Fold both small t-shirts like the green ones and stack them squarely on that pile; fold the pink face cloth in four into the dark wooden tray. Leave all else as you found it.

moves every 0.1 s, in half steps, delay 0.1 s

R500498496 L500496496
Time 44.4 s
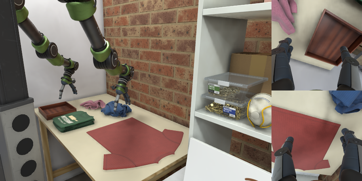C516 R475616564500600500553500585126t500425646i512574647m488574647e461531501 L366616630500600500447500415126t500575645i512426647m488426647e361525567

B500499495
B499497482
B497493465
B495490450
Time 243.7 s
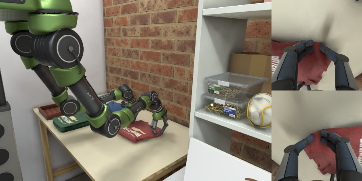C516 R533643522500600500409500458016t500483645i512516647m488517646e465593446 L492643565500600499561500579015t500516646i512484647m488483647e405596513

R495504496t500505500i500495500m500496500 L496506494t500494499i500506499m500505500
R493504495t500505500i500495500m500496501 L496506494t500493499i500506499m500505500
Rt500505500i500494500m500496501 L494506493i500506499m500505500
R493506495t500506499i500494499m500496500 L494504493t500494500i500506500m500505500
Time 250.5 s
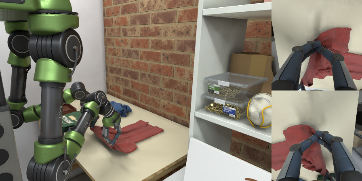C516 R468629470500600500412500453000t500494645i512505647m488507646e429602384 L434630519500600500566500575000t500504644i512502644m488493646e342602490

R467544475 L470540476
R470542476 L473538480
R474540478 L477536481
R482528485 L481526487
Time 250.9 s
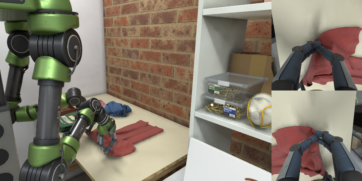C516 R462636466500600500412500452000t500494645i512505647m488507646e429599375 L429636515500600500566500575000t500504644i512502644m488493646e334599491

hold
hold
hold
hold
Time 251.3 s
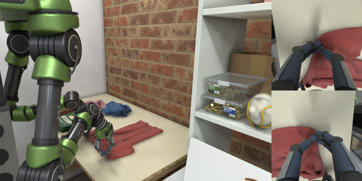C516 R460639464500600500412500452000t500494645i512505647m488507646e430598372 L427640513500600500566500575000t500504644i512502644m488493646e330598491

L500500500
hold
L502500501
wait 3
L500500500
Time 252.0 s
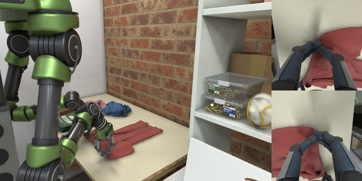C516 R460639464500600500412500452000t500494645i512505647m488507646e430598372 L427640513500600500566500575000t500504644i512502644m488493646e331598491

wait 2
R494500493 L491500495
R488502487 L484500490
R485502484 L478500485
R484500481 L476500485
R484500481 L474500484500502500500
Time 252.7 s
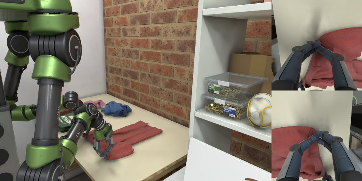C516 R459640462500600500412500452000t500494645i512505647m488507646e431597370 L425640512500600500566500575000t500504644i512502644m488493646e329597492

R484500481500498500500 L476500485
R488502487 L483500487
hold
R497500497
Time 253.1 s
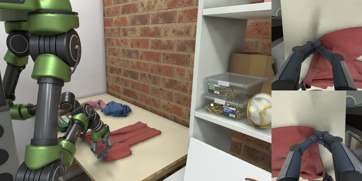C516 R456640460500600500412500452000t500494645i512505647m488507646e432596367 L421640510500600500567500575000t500504644i512502644m488493646e324595494

hold
hold
R498500499t500528482i500478487m500479490 L496498499t500477485i500514491m500520489
R497500497t500510492i500493494m500493496 L495500496t500493494i500499497m500506495
R495500496t500489499i500512499m500510500 L493500495t500513501i500482502m500490500
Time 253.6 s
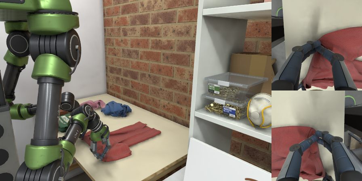C516 R456640459500600500412500452000t500494645i512505647m488507646e432595366 L421640509500600500567500575000t500504644i512502644m488493646e324595494

R493500495t500482500i500517499m500516501 L496500494t500520502i500481502m500484501
R492500497t500479502i500520501m500519502 L496500494t500523503i500480503m500483502
R492500497t500487501i500513500m500512501 L496500494t500513501m500490501
R492500497t500496500i500505500m500504500 L494500493t500505500
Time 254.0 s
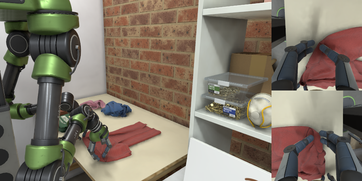C516 R455640459500600500412500452022t500480645i512518646m488519646e433595365 L420640508500600500567500575021t500520645i512484646m488480646e323594495

R492500497 L494500493
R492500497 L494500493t500499500
R494500498t500506498i500496499m500495499 L496500494498498499500
R495500496502502501500t500511497i500492498m500491498 L496500494
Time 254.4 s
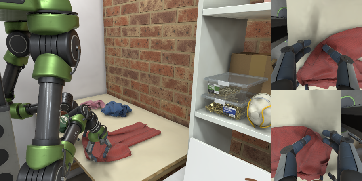C516 R454640458500600500412500452031t500475645i512523646m488524646e434595365 L419640507500600500567500575031t500525645i512478647m488477647e322594496

R495500496t500512497i500491498m500491498 L496500494
Rt500496502i500503501m500503501 L495500496500500500500
R496500499
hold
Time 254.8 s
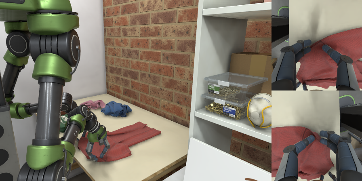C516 R453640458500600501412500452014t500485643i512517645m488516645e435594364 L419640506500600500566500575030t500524645i512477647m488477647e321593497

Ri500503501
hold
hold
R481500487498500499500 L485500484
R464498476 L471500468
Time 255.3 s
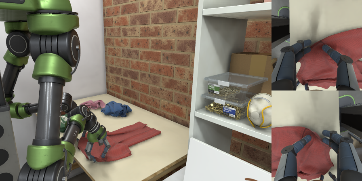C516 R453640458500600501412500452029t500476646i512523647m488523647e435594364 L418640506500600500566500575030t500524645i512477647m488477647e321593497

R457498471 L464500463
R467494475 L468496471
R486478480 L478478490
R509460486 L490458511
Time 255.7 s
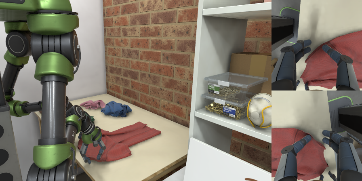C516 R447640454500600500412500452029t500476646i512523647m488523647e442592361 L414640502500600500566500575030t500524645i512477647m488477647e318591505

R535452498500504500500 L504452536500496500500
R559456509500508500500 L520456554500490500500
R575462521500512500500 L537462567502486501500
R586466532500514500500 L549466576502484501500
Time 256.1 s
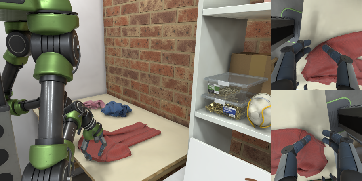C516 R451633453500600500411500454029t500476646i512523647m488523647e438592360 L414633506500600500565500576030t500524645i512477647m488477647e317591499

R589468537499514497500 L553468575502486501500
R584468537499514497500 L553468571500488500500
R576468537499512497500 L550468561500490500500
R568470536500510500500 L546470553500490500500
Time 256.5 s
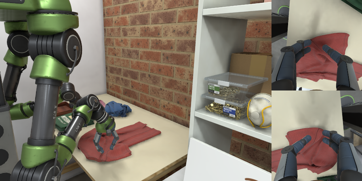C516 R465628458500600499408500461029t500476646i512523647m488523647e426598373 L422628517500600500558500581030t500524645i512477647m488477647e330598488

R560472533500508500500 L543472546502492501500
R552474532500506500500 L539476540502492501500
R545478529501506498500 L534478534
R539480527 L530480528500494500500
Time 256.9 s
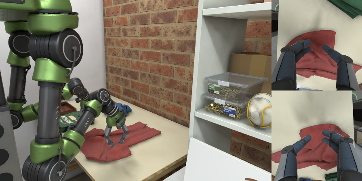C516 R475623464500600499406499466029t500476646i512523647m488523647e427603387 L429623525500600500554500584030t500524645i512477647m488477647e344602488

R525486518 L521486518
R514492509500502500500 L512492509
hold
hold
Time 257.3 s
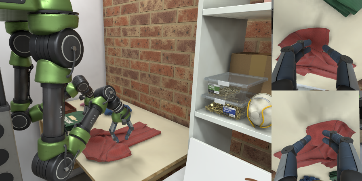C516 R481621468500600500405500468029t500476646i512523647m488523647e429604394 L433621529500600500552500585030t500524645i512477647m488477647e351604489

hold
hold
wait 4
R511504493t500503499i500498499m500498499 L499510508501496498500t500498500i500502500m500502500
R524508487500498500500t500510497i500493498m500493498 L502522518501492498500t500489497i500509498m500509498
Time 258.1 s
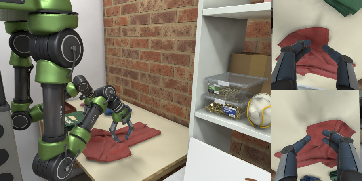C516 R481621468500600500405500468029t500476646i512523647m488523647e429604394 L433621529500600500552500585030t500524645i512477647m488477647e352604490

R537512482t500504499i500498500m500498500 L503536527500486500500t500498499i500503499m500502499
R544514480500496500500t500510497i500492498m500492498 L505546532500484500500t500488496i500510497m500510497
R546516479t500499501i500500501m500501501 L508556531500484500500t500503502i500497501m500498501
R547516477501496498500t500496502i500501501 L507562528501486498500i500497501
